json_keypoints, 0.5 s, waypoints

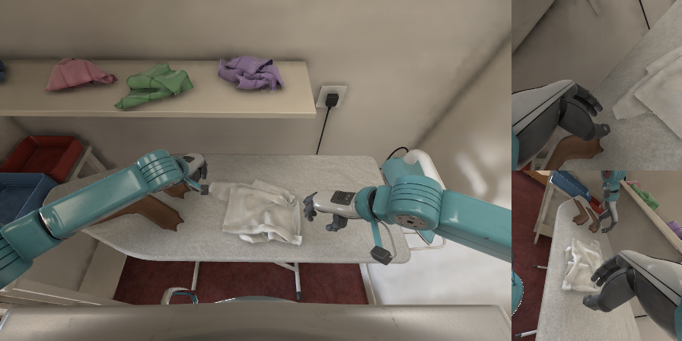R 315 -156 1012, 0 0 -100, 60 80 0, 31, tips 15 24 125, 21 70 126, 4 70 125. L 460 164 962, 0 1 -100, -99 13 0, 28, tips 15 -25 124, 21 -69 125, 4 -68 125. Base. Head 0 54. Camera 97 0 1527, 58 0 -81, 0 -100 0
{"right": {"points": [314.8, -155.9, 1132.3, 299.8, -176.4, 1012.3, 330.5, -135.6, 1012.4], "thumb": [15.0, 23.8, 124.6], "index": [21.1, 69.8, 125.6], "middle": [3.9, 69.9, 125.2]}, "left": {"points": [460.2, 163.2, 1082.4, 436.2, 167.1, 962.5, 483.8, 160.7, 962.4], "thumb": [15.1, -25.4, 124.4], "index": [21.2, -68.8, 125.5], "middle": [4.3, -68.3, 124.9]}, "base": [0.0, 0.0, 0.000], "head": [-0.001, 0.950]}

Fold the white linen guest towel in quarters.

{"right": {"points": [314.9, -155.8, 1132.3, 299.9, -176.2, 1012.3, 330.5, -135.5, 1012.4], "thumb": [14.8, 23.2, 124.7], "index": [21.1, 69.6, 125.5], "middle": [3.9, 70.3, 125.5]}, "left": {"points": [477.5, 145.6, 1035.1, 453.4, 144.1, 915.1, 501.3, 147.9, 915.1], "thumb": [15.1, -25.4, 124.5], "index": [21.2, -68.7, 125.5], "middle": [4.3, -68.2, 125.0]}, "base": [-0.2, 0.6, 0.000]}
